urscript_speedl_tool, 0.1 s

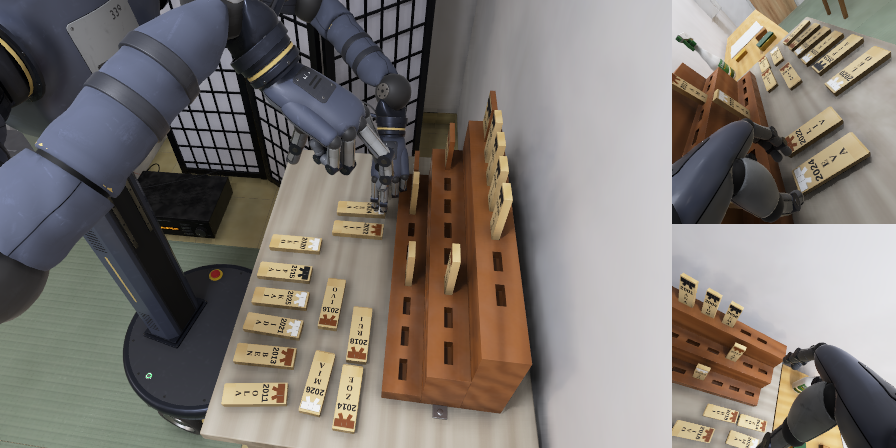R -17 380 421, 0 100 0, 93 0 -36, 96, tips 15 -12 123, 24 105 124, 6 106 125, -10 40 67, -21 39 59. L 63 733 708, 1 100 -2, 13 2 99, 44, tips 15 -18 125, 24 -76 126, 6 -76 125, -10 -40 66, -21 -39 59. Base. Camera 1585, -4 76 65, 100 5 0

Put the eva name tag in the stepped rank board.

speedl(in_tool([0.000, 0.000, 0.000, 0.00, 0.00, 0.00]), a=5) # right
rq_move(0) # right
set_thumb([0.000, 0.000, 0.000]) # right
set_index([0.000, 0.000, 0.000]) # right
set_middle([0.000, 0.000, 0.000]) # right
set_ring([0.000, 0.000, 0.000]) # right
set_little([0.000, 0.000, 0.000]) # right
speedl(in_tool([-0.002, 0.000, 0.011, 0.01, 0.19, 0.00]), a=5) # left
rq_move(139) # left
set_thumb([0.000, 0.000, 0.000]) # left
set_index([0.000, 0.000, 0.000]) # left
set_middle([0.000, 0.000, 0.000]) # left
set_ring([0.000, 0.000, 0.000]) # left
set_little([0.000, 0.000, 0.000]) # left
set_base([0.000, 0.000, 0.00])
